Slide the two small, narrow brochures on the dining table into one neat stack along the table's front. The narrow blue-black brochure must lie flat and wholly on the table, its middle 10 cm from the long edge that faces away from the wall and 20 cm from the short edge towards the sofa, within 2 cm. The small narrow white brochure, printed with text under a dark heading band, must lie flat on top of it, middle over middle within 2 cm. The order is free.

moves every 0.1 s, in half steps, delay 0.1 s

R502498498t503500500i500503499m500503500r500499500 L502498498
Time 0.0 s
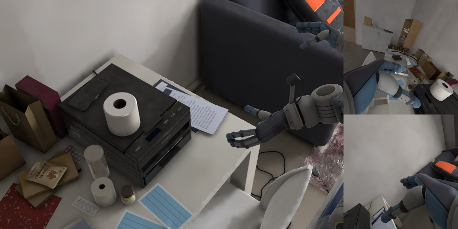C549 R589704502404527509509500600081t513490603i518589604m503590605r489590602e641644409 L532698412423539551552491585080t513510603i518411604m503411605r489410602e625647350

Rt516509501i501507497m500514496r500498500
Rt516517502i502505498
Rt513530502i502505498m500513495
Rt508531499i502505497m500513494
Rt506533494i501505497m500513493
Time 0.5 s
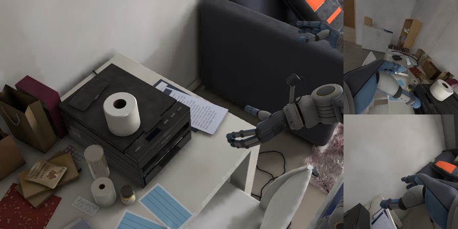C549 R589704502404527508509500600077t529511606i520595602m503605601r490588602e641644409 L532698412423539551552491585080t513510603i518411604m503411605r489410602e625647350

Rt504532489i501505497m500511494
Rt502530485i500505497m501508495
Rt499527482i500505497m501506497
Rt497523480i500505497m500505497
Rt498516482i501505497m500504497
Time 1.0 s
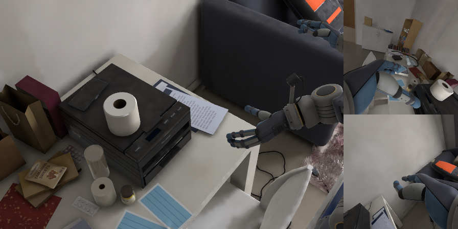C549 R589704502404527508509500600039t535558588i520598600m504621593r490588602e641644409 L532698412423539551552491585080t513510603i518411604m503411605r489410602e625647350

Rt503510485i501505497m500504497
Rt506505490i501505497m500504497
Rt507503492i500505497
Rt506503494i500505497
Rt504502495i500505497
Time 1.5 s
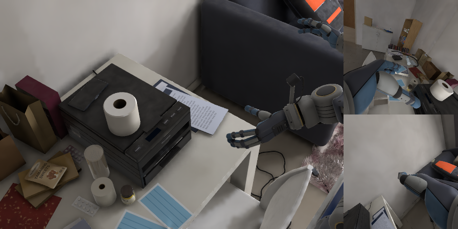C549 R589704502404527508509500600031t540571568i521602598m504626588r490588602e641644409 L532698412423539551552491585080t513510603i518411604m503411605r489410602e625647350

Ri500505497
R504496497i500505496
Ri501505496
R502498500i501505496
hold
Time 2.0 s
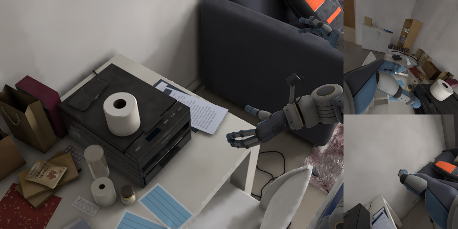C549 R589704502404527508509500600032t543573564i521608594m504626588r490588602e641644409 L532698412423539551552491585080t513510603i518411604m503411605r489410602e625647350

R498502500i500505496
R485510509502498498500i500505496
R467524518504494497500i500505496
R449538522505492495500i501504496
R438546516505490493500i501504496
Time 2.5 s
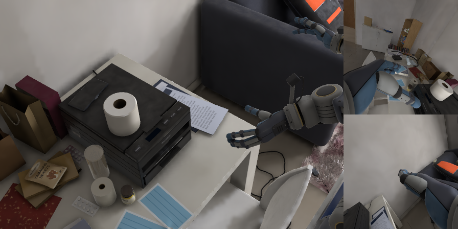C549 R584708505404528506506498600035t543573564i521614589m504626588r490588602e642643415 L532698412424539551552491585080t513510603i518411604m503411605r489410602e625647350

R440544507505492493500i501504496
R447538500505492495500i500504496
R450536495505492495500i500504496
R452536493505494495500
R455534486505494495500
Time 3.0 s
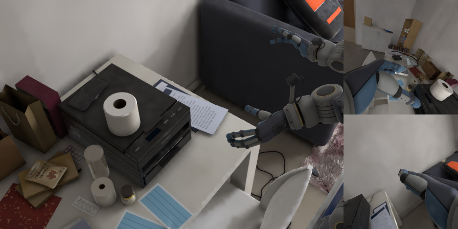C549 R569719505406533500498494600037t543573564i522619584m504626588r490588602e642645434 L532698412424539551552491585080t513510603i518411604m503411605r489410602e625647350

R456534480505492495500i500502498
R455536478505492495500
R457536477503492495500
R461536475503492493500
R462536470505494493500i500499501
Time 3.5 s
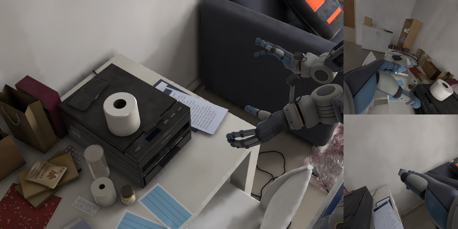C549 R557729500408538495491490599038t543573564i522621582m504626588r490588602e637649447 L532698412424539551552491585080t513510603i518411604m503411605r489410602e625647350

R462536468505494495500
R464536468505492495500
R468536467505492495500i500499501
R469536465505492495500
R469534463503492495500
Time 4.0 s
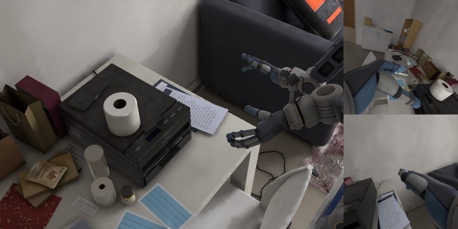C549 R547740492410543491484486598038t543573564i522619583m504626588r490588602e630654456 L532698412424539551552491585080t513510603i518411604m503411605r489410602e625647350

R468538461505492495500
R462552448507490493500
R457566435508486490500
R462572428508484488500
R469570431508486490500
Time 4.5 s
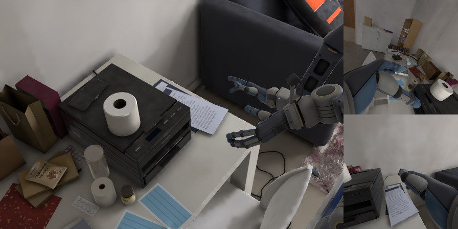C549 R537754479415550485473482595037t543573564i522619584m504626588r490588602e617662464 L532698412424539551552491585080t513510603i518411604m503411605r489410602e625647350

R473560442506488491500
R476550456507490493500
R478536469505492495500
R480524481503494495500
R488510492
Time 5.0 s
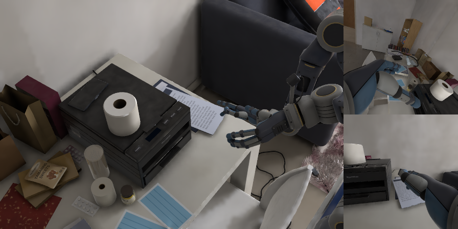C549 R530768466420557480463479590037t543573564i522619584m504626588r490588602e602673468 L532698412423539551552491585080t513510603i518411604m503411605r489410602e625647350

hold
hold
R502500500 L502500500
R502508500e503512506 L502508500e498508502
R502520500e503526506 L502522498e500522500
R502534500t499500499e501538504 L502536498e500536500
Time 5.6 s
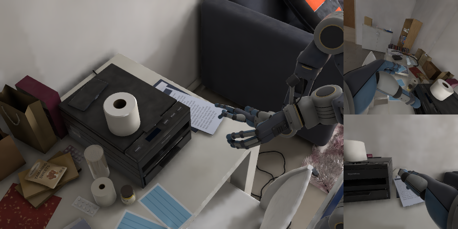C549 R529771466421558480462479590037t543573564i522619584m504626588r490588602e600675469 L532700412423539551552491585080t513510603i518411604m503411605r489410602e625648350

R502546498e497548505 L502546498e496540503
R502550498t501500500e495552505 L502550500e497540505
R502544498t501500501e496546503 L502544500e498542502
R502538500e500540498 L502538498e500542500
R500538500e500542500 L502540498e500542500
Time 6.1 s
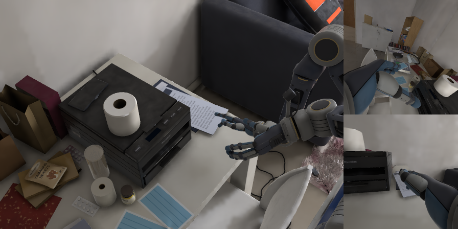C549 R529783466421558480462479590037t543573564i522619584m504626588r490588602e600687470 L532712412424539551552491585080t513510603i518411604m503411605r489410602e624658351

R500538500e500542500 L502540500e500542500
R502540500e500542500 L502538500e500542500
R502540498e500542500 L502538498e500542500
R502538498e500542500 L502538498e500542500
R502532500e504536497 L502534498e502542498
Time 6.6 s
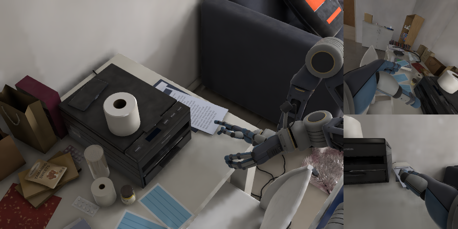C549 R529794466421558480462479590037t543573564i522619584m504626588r490588602e600699470 L532723412423539551552491585080t513510603i518411604m503411605r489410602e624669351

R502522500e507526493 L502522500e503540495
hold
R500506498r494497501
Rr493495502 L502500498
Rr493494502
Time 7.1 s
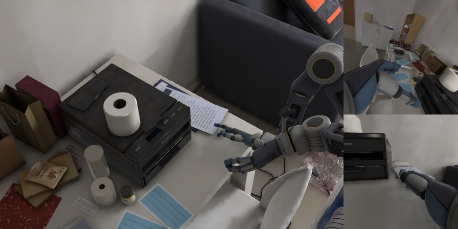C549 R529798466420557481462478590037t543573564i522619584m504626588r493590601e601703468 L532727412423539551552491585080t513510603i518411604m503411605r489410602e625676350

Rr493492503
R500506500r494491503
R492502503r494490503
R485500507
R477500508r494493501
R471502505r493497500
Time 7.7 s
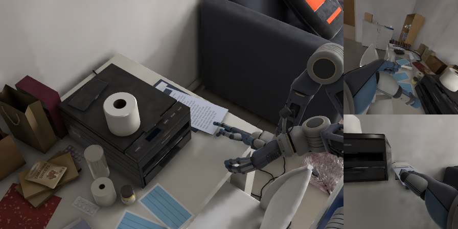C549 R528797467420557481462477590037t543573564i522619584m504626588r491585603e601703468 L532728412423539551552491585080t513510603i518411604m503411605r489410602e625676350

R460502505r493501498
R452504507r493506498
R449506511r495509497
R452506513r498508498
R464504513r501504500
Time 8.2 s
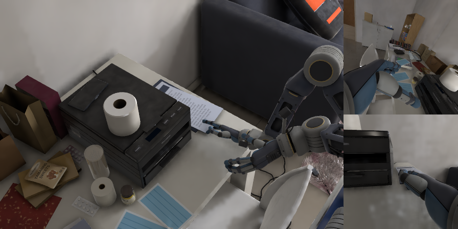C549 R517796470421558481462478590037t543573564i522619584m504626588r487589601e598704467 L532728412423539551552491585080t513510603i518411604m503411605r489410602e625676350

R479500508r504497503
R492492503r506495503
R500480498r506492503
R504466497r502493502
R502460502502500500500r498498500
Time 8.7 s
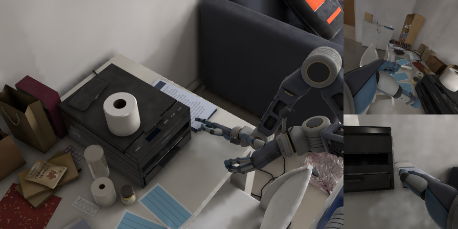C549 R512795472421558480462479590037t543573564i522619584m504626588r492589603e597705467 L532728412423539551552491585080t513510603i518411604m503411605r489410602e625676350

R490468520506500499500r497501499
R473480540511498496500
R458490561517496495500r499502499
R449496575521496494500
R444500582521498492500
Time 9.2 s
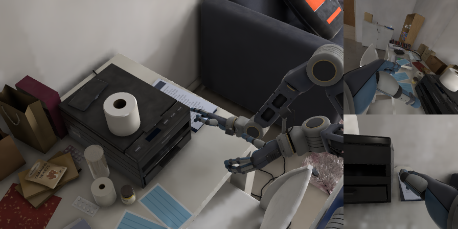C549 R507789480423561483460473588037t543573564i522619584m504626588r490587602e599702465 L532728412424539551552491585080t513510603i518411604m503411605r489410602e625676350

R442498584523498492500
R443500586523498492500
R443504586523496494500
R442508584523496494500
R445512586523498492500
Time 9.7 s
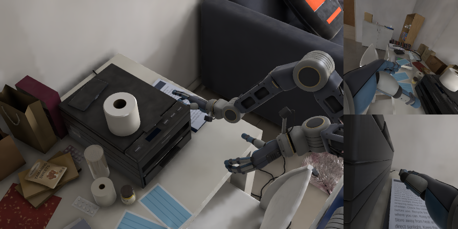C549 R491790503428569494455459579037t543573564i522619584m504626588r490588602e592712470 L532728412424539551552491585080t513510603i518411604m503411605r489410602e625676350

R444514584521498492500
R444516584521498494500
R446520583521498494500
R447520577521496494500
R454516568519496494500
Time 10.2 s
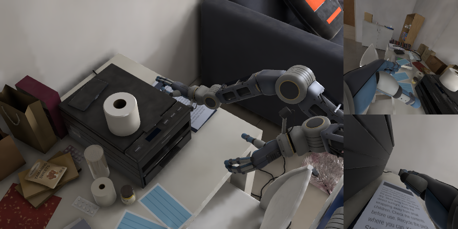C549 R476794526433574506449448569037t543573564i522619584m504626588r490588602e583732475 L532728412424539551552491585080t513510603i518411604m503411605r489410602e625676350

R462512556516498497500
R471508540510500498500
R483506528508500499500
R495502517
R501500508
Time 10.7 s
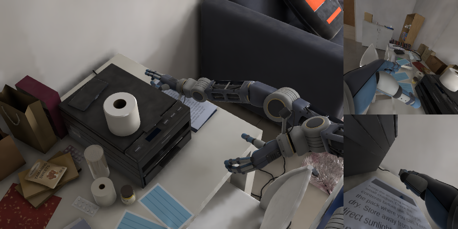C549 R467798540436576514445442561037t543573564i522619584m504626588r490588602e578757477 L532728412424539551552491585080t513510603i518411604m503411605r489410602e625676350

hold
hold
hold
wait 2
R499496496
hold
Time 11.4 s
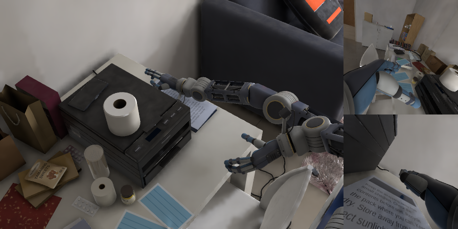C549 R467799541436575515446442561037t543573564i522619584m504626588r490588602e578760477 L532728412424539551552491585080t513510603i518411604m503411605r489410602e625676350

hold
R502498500
R502504500
R502512500
R500516500
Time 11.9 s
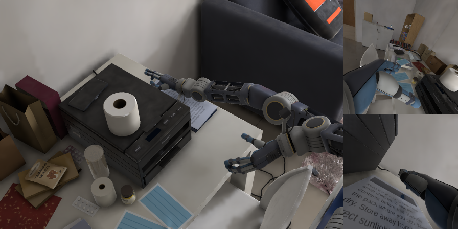C549 R466799541436575515446442561037t543573564i522619584m504626588r490588602e578760477 L532728412423539551552491585080t513510603i518411604m503411605r489410602e625676350

R500516500
R502516500
R502514498
R501506486500498502500
R514502485500500500500
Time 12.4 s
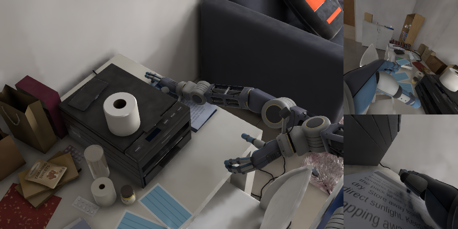C549 R466803541436575515446442560037t543573564i522619584m504626588r490588602e578766477 L532728412423539551552491585080t513510603i518411604m503411605r489410602e625676350

R529500495496504499500e505432503
R539498503492506501500e511436504
R547494503488506502500r499498501
R558492504486506501500r498496501
R561492499486504501500r498494502
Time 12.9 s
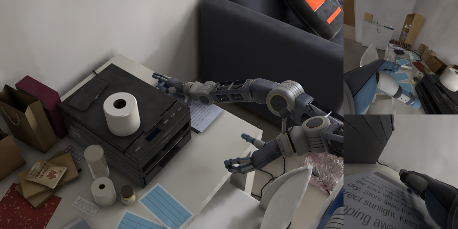C549 R475803540436576512448446566037t543573564i522619584m504626588r490590602e580750478 L532728412423539551552491585080t513510603i518411604m503411605r489410602e625676350

R560494497488500500500r498493502
R558494495490496500500r499492502
R556496496490494502500
R554500494488494502500r500493501
R550504493488494502500r500494500
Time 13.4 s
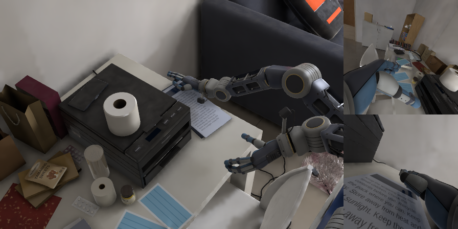C549 R490802539435576504448452570037t543573564i522619584m504626588r489587603e592736485 L532728412423539551552491585080t513510603i518411604m503411605r489410602e625676350

R539500491492496501500r501498499
R529496493494496501500r502504499
R515496495r502510498
Rr502510498
Rr500506499
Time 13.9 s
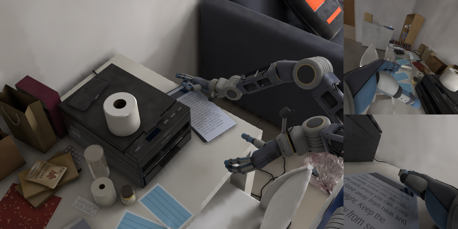C549 R498802537434575497446455571037t543573564i522619584m504626588r491589602e602733490 L532728412423539551552491585080t513510603i518411604m503411605r489410602e625676350

Rr499499501
Rr498496501
Rr499496501
hold
hold
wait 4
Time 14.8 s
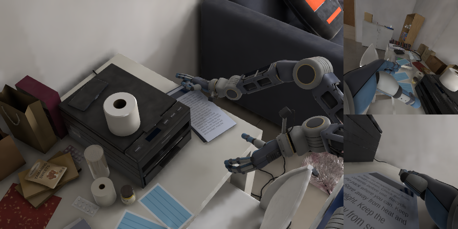C549 R498802537434575497446455571037t543573564i522619584m504626588r490588602e602733490 L532728412424539551552491585080t513510603i518411604m503411605r489410602e625676350

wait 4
R517496493
R532496488496498503500
R546494485492496503500r500499500
R554494484490494502500r500498500
R558494481490494502500r500498501
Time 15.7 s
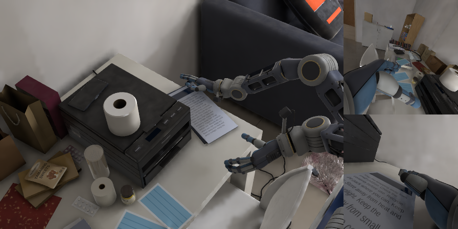C549 R504802535433574494445457572037t543573564i522619584m504626588r490589602e607730492 L532728412424539551552491585080t513510603i518411604m503411605r489410602e625676350

R555494480491494504500r500498501
R554494476489494504500
R554494474488494502500
R552492474488494502500
R550494472489494504500
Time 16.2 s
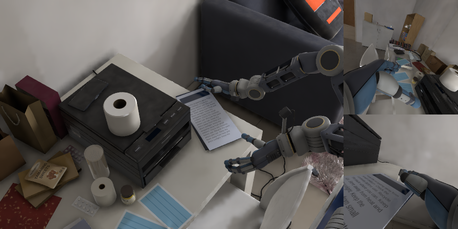C549 R518801529432572484443462573037t543573564i522619584m504626588r490587603e622725495 L532728412423539551552491585080t513510603i518411604m503411605r489410602e625676350

R549494471491494504500r500500499e545488504
R549494467491494504500r500501499
R548494465488496502500r500502499
R546494465488496502500r500503499
R544496463490494502500r501502500
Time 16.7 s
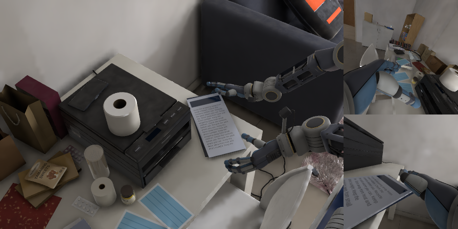C549 R531800521431568474440468573037t543573564i522619584m504626588r489588602e634722496 L532728412423539551552491585080t513510603i518411604m503411605r489410602e625676350

R542496464491494504500r501500501
R539494460489496504500r501497502
R539494458488496502500r501493502
R539494456490496502500r501491502
R536496455490494502500
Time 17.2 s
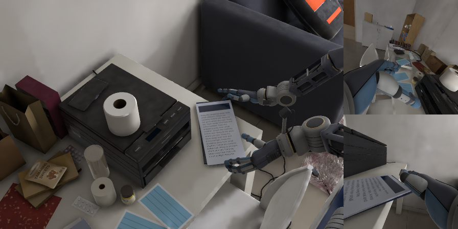C549 R542799511431563465438473574037t543573564i522619584m504626588r490589603e645719496 L532728412423539551552491585080t513510603i518411604m503411605r489410602e625676350

R534496455491496504500r499496500
R532496455492496503500r498501498
R528496454496498501500r498506497
R524494455r499510497
R521494458r500511497
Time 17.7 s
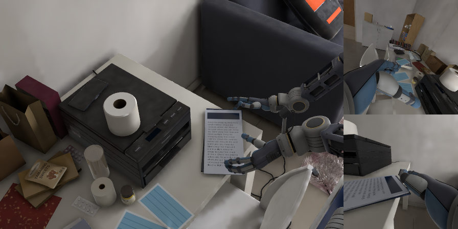C549 R551798499431559458436477574037t543573564i522619584m504626588r488585602e651716494 L532728412423539551552491585080t513510603i518411604m503411605r489410602e625676350

R519494460r502506499
R517496460r503500501
R515498461r504494503
R514498457r503492504
R516498452r502491503
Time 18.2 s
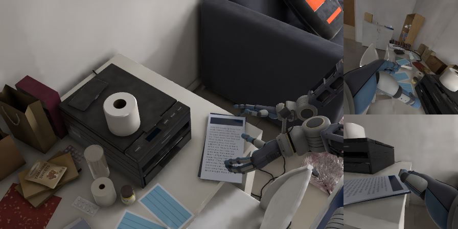C549 R555797489431559459437477574037t543573564i522619584m504626588r490594600e651711491 L532728412423539551552491585080t513510603i518411604m503411605r489410602e625676350

R515500450
R513500451r500495501
R509500460
R507498472
R506490487
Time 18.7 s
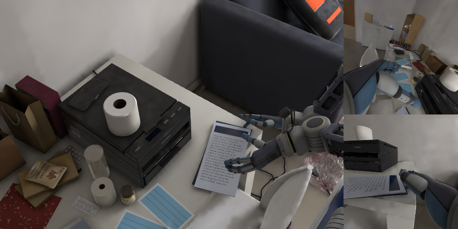C549 R559797477431559459436477574037t543573564i522619584m504626588r493587603e649709489 L532728412423539551552491585080t513510603i518411604m503411605r489410602e625676350

R504480497
R499466506
R496458509498498500500
R491464498498490500500
R490476479498480498500
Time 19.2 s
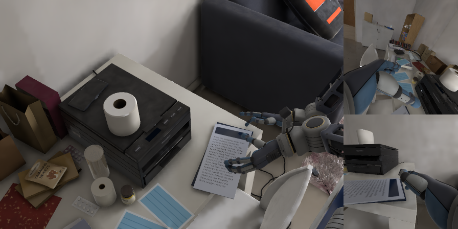C549 R559791476431559458436478573037t543573564i522619584m504626588r492585604e651703484 L532728412423539551552491585080t513510603i518411604m503411605r489410602e625676350

R488484455497472496500
R487486439499468494500
R486488425499466494500
R487490419497464494500
R488494415495464495500
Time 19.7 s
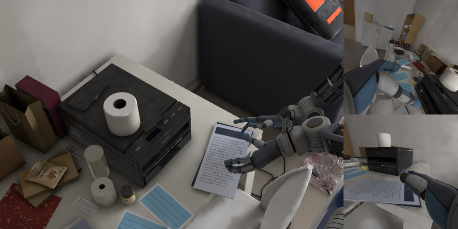C549 R556787464446560441419481556037t543573564i522619584m504626588r492585604e652702483 L532728412423539551552491585080t513510603i518411604m503411605r489410602e625676350

R490496414497464496500
R493500408497464496500
R496504403497464494500
R501508398497464494500
R508510399497466496500
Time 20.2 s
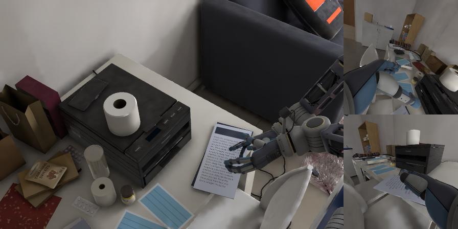C549 R554787440471560425404487526037t543573564i522619584m504626588r492584604e645706487 L532728412423539551552491585080t513510603i518411604m503411605r489410602e625676350

R510508411497470496500
R509506427497474496500
R502506447497480496500
R498504466500486498500
R499500482
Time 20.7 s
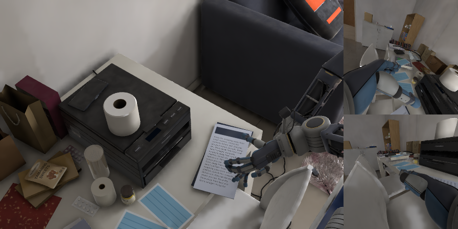C549 R556789418494559419400491501037t543573564i522619584m504626588r492584604e633710489 L532728412423539551552491585080t513510603i518411604m503411605r489410602e625676350

hold
hold
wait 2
R500500500
R500500502
hold
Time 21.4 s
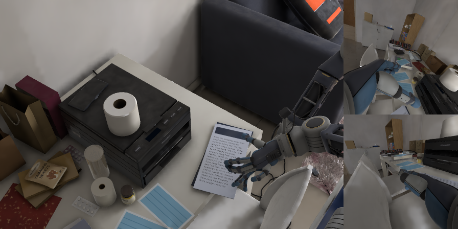C549 R556790416496559419400491498037t543573564i522619584m504626588r492584604e631711489 L532728412423539551552491585080t513510603i518411604m503411605r489410602e625676350

R502498500
hold
hold
Rr498501500
Rr498503499
Rr498503499
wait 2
